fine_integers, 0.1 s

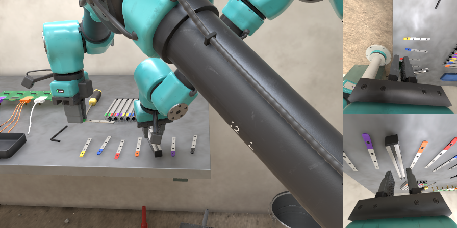R 708 71 52, 39 -15 -91, 34 94 -1, 31. L 761 256 130, 0 0 -100, 68 -74 0, 9. Camera 38 476 463, 74 -52 -42, -59 -81 -4
70798,7092,5160,4649,26717,-1122,3097,76050,25587,12997,29230,11390,-11,902

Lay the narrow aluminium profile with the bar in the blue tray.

72534,6499,3710,4684,26694,-1139,3097,76033,25580,12998,29231,11383,-24,0
